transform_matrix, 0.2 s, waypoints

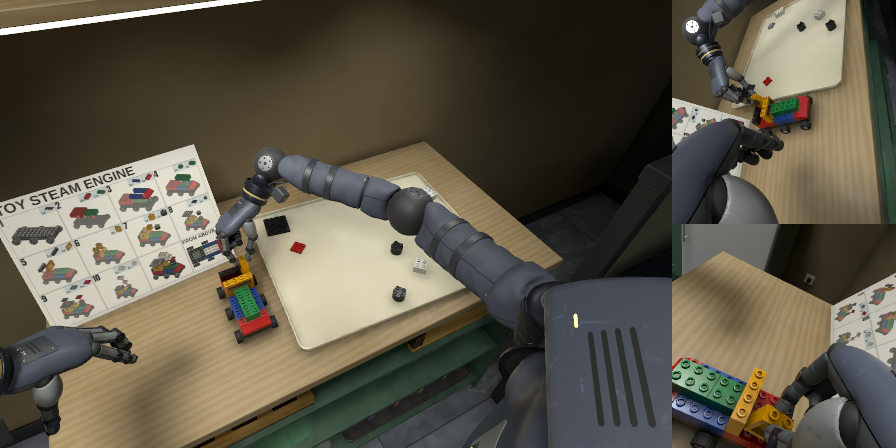R 666 -244 113, -20 19 -96, 58 81 4, 2, tips 15 35 124, 16 60 125, 7 45 63, -10 43 55, -22 42 51. L 614 131 254, 0 0 -100, 8 100 0, 96, tips 15 12 123, 21 -106 124, 4 -106 125, -13 -107 122, -28 -104 102. Base. Camera 216 192 818, 32 -63 -71, -89 -46 2
right matrix: -0.791 0.579 -0.197 0.666 0.550 0.814 0.185 -0.244 0.267 0.039 -0.963 0.113; gripper: 0.002; thumb: 0.015 0.035 0.124; index: 0.016 0.060 0.125; middle: 0.007 0.045 0.063; ring: -0.010 0.043 0.055; little: -0.022 0.042 0.051
left matrix: -0.997 0.081 -0.001 0.614 0.081 0.997 -0.003 0.131 0.001 -0.003 -1.000 0.254; gripper: 0.096; thumb: 0.015 0.012 0.123; index: 0.021 -0.106 0.124; middle: 0.004 -0.106 0.125; ring: -0.013 -0.107 0.122; little: -0.028 -0.104 0.102
base: 0.000 0.000 0.000

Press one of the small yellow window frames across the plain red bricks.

right matrix: -0.806 0.577 -0.136 0.664 0.561 0.816 0.137 -0.242 0.190 0.034 -0.981 0.112; gripper: 0.000; thumb: 0.017 0.050 0.118; index: 0.018 0.044 0.119; ring: -0.010 0.043 0.056
